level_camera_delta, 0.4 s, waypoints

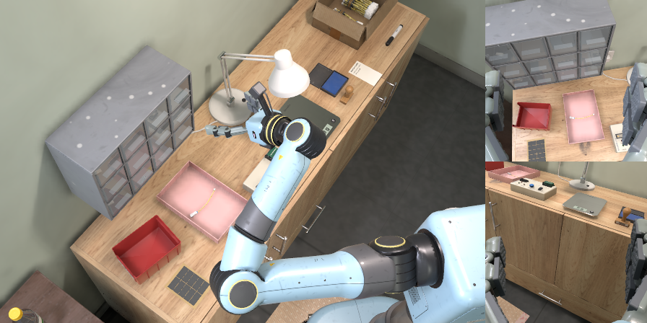R 879 1500 917, -98 7 19, 17 -17 97, 104. L 10 1000 682, -66 50 57, 70 11 71, 104. Camera 1720, 4 87 49, 100 -4 0

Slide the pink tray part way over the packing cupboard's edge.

R499539500 L499539500500500500500
